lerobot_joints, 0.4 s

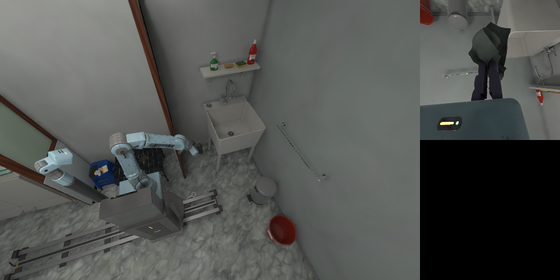R joints 61 2 -22 122 9 26 -29, 135 -445 1077, 16 -55 -82, 96 29 0, 5. Torso joints 464. Base. Camera -523 -349 2057, 57 -18 -80, -30 -95 0
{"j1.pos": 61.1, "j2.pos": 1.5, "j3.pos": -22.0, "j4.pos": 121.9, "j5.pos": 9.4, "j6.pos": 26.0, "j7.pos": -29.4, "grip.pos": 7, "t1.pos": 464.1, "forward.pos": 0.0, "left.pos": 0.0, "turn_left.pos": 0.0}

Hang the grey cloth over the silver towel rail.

{"j1.pos": 61.1, "j2.pos": 1.5, "j3.pos": -22.1, "j4.pos": 122.0, "j5.pos": 9.3, "j6.pos": 25.9, "j7.pos": -29.1, "grip.pos": 0, "t1.pos": 464.1, "forward.pos": -1.0, "left.pos": -122.6, "turn_left.pos": -4.7}
